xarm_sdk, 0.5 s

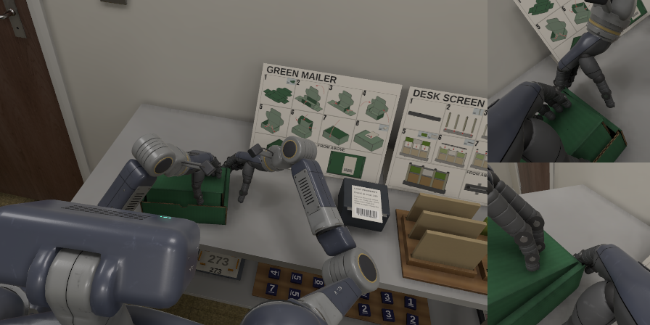R 600 -116 796, -25 43 -87, 86 51 0, 96, tips 15 -12 123, 21 106 124, 4 106 125, -13 107 122, -28 103 103. L 531 -59 853, 1 -21 -98, -93 36 -9, 78, tips 16 -1 125, 22 -93 125, 5 -95 125, -12 -89 122, -28 -89 109. Base. Camera -142 -133 1568, 73 -1 -68, 4 -100 6
right.set_servo_cartesian([599.6, -116.4, 796.4, 179.9, -29.9, 120.5])
right.set_gripper_position(850)
right.move_thumb(15.1, -11.9, 122.8)
right.move_index(21.1, 105.8, 124.1)
right.move_middle(3.7, 105.9, 125.2)
right.move_ring(-12.9, 107.0, 121.8)
right.move_little(-28.0, 103.3, 102.8)
left.set_servo_cartesian([531.0, -59.5, 853.4, -174.9, -11.0, -112.2])
left.set_gripper_position(687)
left.move_thumb(16.2, -1.4, 124.8)
left.move_index(21.7, -93.2, 125.3)
left.move_middle(4.6, -94.8, 124.9)
left.move_ring(-12.1, -88.5, 121.7)
left.move_little(-27.9, -89.2, 109.2)
base.move(0.0, 0.0, 0.0)

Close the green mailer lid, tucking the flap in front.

right.set_servo_cartesian([599.3, -116.3, 796.9, 179.9, -29.9, 120.5])
right.move_thumb(14.9, -11.8, 123.0)
right.move_index(21.1, 105.6, 124.2)
right.move_middle(3.7, 106.1, 125.2)
right.move_ring(-12.8, 107.0, 121.9)
right.move_little(-28.4, 104.9, 102.5)
left.set_servo_cartesian([521.4, -58.5, 846.3, -189.8, -10.8, -109.4])
left.set_gripper_position(697)
left.move_thumb(15.6, -0.5, 124.7)
left.move_index(21.7, -94.9, 125.3)
left.move_middle(3.9, -92.8, 124.9)
left.move_ring(-12.1, -89.0, 121.8)
left.move_little(-27.9, -90.3, 108.8)
base.move(-0.1, 0.2, 0.0)
